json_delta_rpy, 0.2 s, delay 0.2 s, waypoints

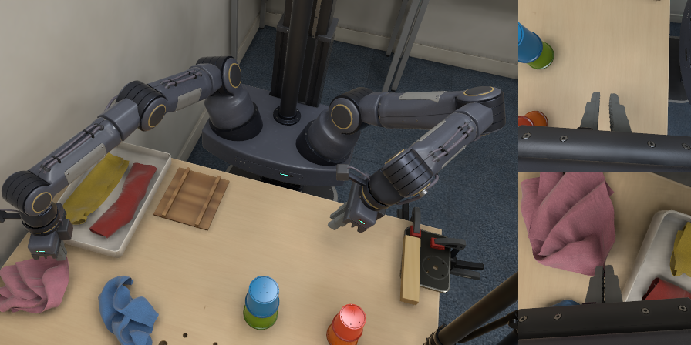R 675 -342 61, 1 0 -100, -92 -40 -1, 2. L 450 225 170, 0 -43 -90, -100 0 0, 13. Base. Camera 1049 193 988, -63 -16 -76, -31 95 6

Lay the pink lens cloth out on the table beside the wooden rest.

{"right": {"position": {"x": 0.5, "y": -0.8, "z": 9.3}, "rotation": {"roll": -2.0, "pitch": -5.5, "yaw": 5.9}, "grip": 0.03}, "left": {"position": {"x": -0.2, "y": 0.5, "z": 0.4}, "grip": 0.27}, "base": {"forward": 0.0, "left": -0.6, "turn_left": 0.0}}
